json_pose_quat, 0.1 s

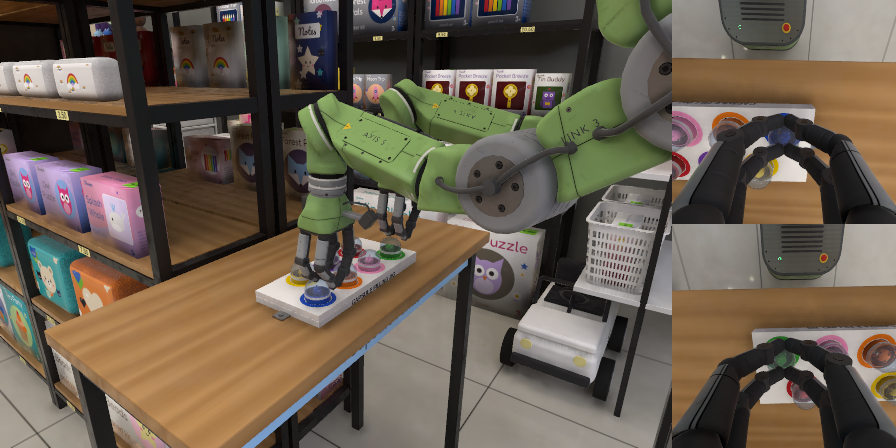R 420 -112 82, 0 1 -100, -1 100 1, 0, tips 18 -5 146, 18 8 146, -18 7 146, -18 -7 146. L 421 123 69, 4 0 -100, 0 100 0, 0, tips 19 6 146, 18 -7 146, -18 -7 144, -18 7 144. Base. Camera -17 649 403, 59 -74 -33, -79 -62 -2
{"right": {"position": [0.420, -0.112, 0.082], "rotation": [0.001, -0.004, 1.000, 0.004], "gripper": 0.000, "thumb": [0.018, -0.005, 0.146], "index": [0.018, 0.008, 0.146], "middle": [-0.018, 0.007, 0.146], "ring": [-0.018, -0.007, 0.146]}, "left": {"position": [0.421, 0.123, 0.069], "rotation": [0.022, 0.001, 1.000, -0.002], "gripper": 0.000, "thumb": [0.019, 0.006, 0.146], "index": [0.018, -0.007, 0.146], "middle": [-0.018, -0.007, 0.144], "ring": [-0.018, 0.007, 0.144]}, "base": [0.000, 0.000, 0.000]}

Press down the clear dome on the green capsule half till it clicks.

{"right": {"position": [0.424, -0.119, 0.072], "rotation": [-0.001, -0.004, 1.000, -0.001], "thumb": [0.018, -0.003, 0.144], "index": [0.018, 0.004, 0.145], "middle": [-0.018, 0.003, 0.144], "ring": [-0.018, -0.003, 0.144]}, "left": {"position": [0.420, 0.124, 0.062], "rotation": [0.001, 0.001, 1.000, -0.001], "thumb": [0.019, 0.004, 0.144], "index": [0.018, -0.003, 0.145], "middle": [-0.018, -0.002, 0.144], "ring": [-0.018, 0.002, 0.145]}}
